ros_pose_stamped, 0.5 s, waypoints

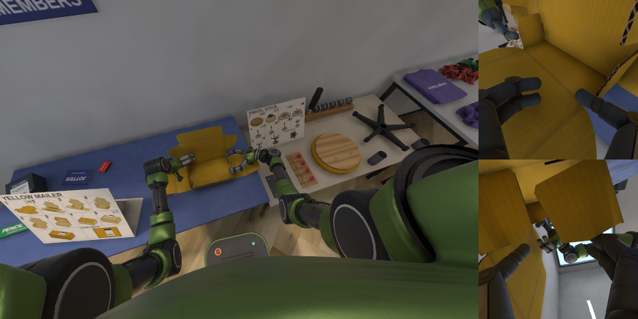R 534 -49 95, -14 98 -12, -99 -12 12, 81, tips 0 -49 146, 12 49 146, -12 49 146. L 584 144 101, 45 -71 -54, 11 65 -75, 42, tips 0 30 130, 12 -29 130, -12 -29 130. Base. Camera 96 -14 903, 48 -10 -87, -20 -98 0
right_pose: {position: {x: 0.5335, y: -0.0492, z: 0.0955}, orientation: {x: -0.535, y: 0.524, z: 0.524, w: 0.405}}
right_gripper: {position: 0.0808}
right_thumb: {thumb_x: 0.0000, thumb_y: -0.0490, thumb_z: 0.1456}
right_index: {index_x: 0.0115, index_y: 0.0490, index_z: 0.1464}
right_middle: {middle_x: -0.0115, middle_y: 0.0488, middle_z: 0.1464}
left_pose: {position: {x: 0.5835, y: 0.1436, z: 0.1005}, orientation: {x: -0.049, y: 0.877, z: -0.416, w: 0.236}}
left_gripper: {position: 0.0423}
left_thumb: {thumb_x: 0.0000, thumb_y: 0.0303, thumb_z: 0.1295}
left_index: {index_x: 0.0115, index_y: -0.0290, index_z: 0.1305}
left_middle: {middle_x: -0.0115, middle_y: -0.0290, middle_z: 0.1305}
base: {forward: 0.0000, left: 0.0000, turn_left: 0.000}

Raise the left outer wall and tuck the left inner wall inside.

right_pose: {position: {x: 0.5381, y: -0.0484, z: 0.0801}, orientation: {x: -0.525, y: 0.550, z: 0.530, w: 0.375}}
right_gripper: {position: 0.0362}
right_thumb: {thumb_x: 0.0000, thumb_y: -0.0208, thumb_z: 0.1413}
right_index: {index_x: 0.0115, index_y: 0.0256, index_z: 0.1445}
right_middle: {middle_x: -0.0115, middle_y: 0.0259, middle_z: 0.1445}
left_pose: {position: {x: 0.5835, y: 0.1431, z: 0.0937}, orientation: {x: -0.052, y: 0.873, z: -0.425, w: 0.233}}
left_gripper: {position: 0.0513}
left_thumb: {thumb_x: 0.0000, thumb_y: 0.0397, thumb_z: 0.1317}
left_index: {index_x: 0.0115, index_y: -0.0287, index_z: 0.1309}
left_middle: {middle_x: -0.0115, middle_y: -0.0287, middle_z: 0.1309}
base: {forward: 0.0005, left: 0.0000, turn_left: 0.000}
